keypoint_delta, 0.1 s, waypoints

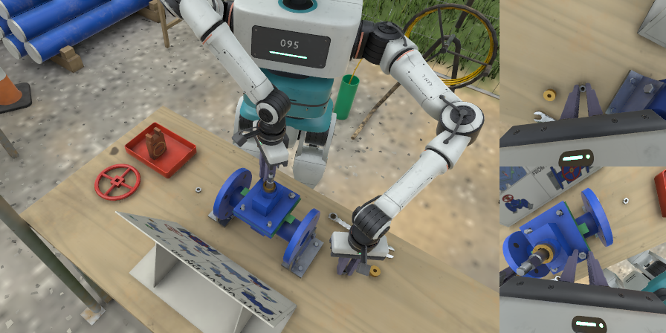R 66 795 601, 0 100 0, -32 0 95, 23. L 286 943 403, 0 100 0, -100 0 7, 16. Base. Camera 962, 2 78 63, 100 -3 0

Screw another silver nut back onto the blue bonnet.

R498493502518499511484499490 L510453510516501491483501507 B499500500
